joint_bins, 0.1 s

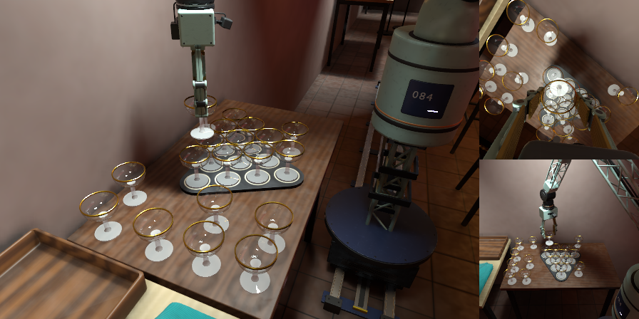R joints 49 45 103 0 31 10, 546 -591 263, 2 -1 -100, -86 -51 -1, 86. Torso joints 244. Base. Camera 1268 -163 647, -75 -33 -57, -40 92 0

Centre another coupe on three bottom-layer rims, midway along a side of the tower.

132 126 136 130 122 126 111 128 128 128 128
